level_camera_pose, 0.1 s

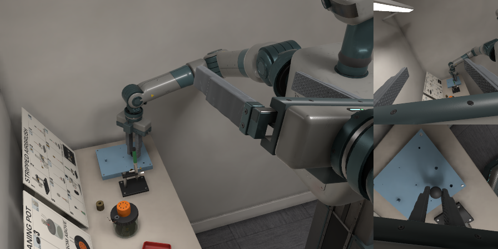R -209 1012 1212, -7 100 -2, 87 5 -50, 27. L 81 236 413, -38 16 91, 91 24 34, 128. Base. Camera 1078, 0 59 81, 100 0 0
R448753553493600498587505450027 L520559353462516591591524534128 B500500500

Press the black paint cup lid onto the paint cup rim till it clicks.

R451746551479597493594519473017 L521559353461516591591524534128
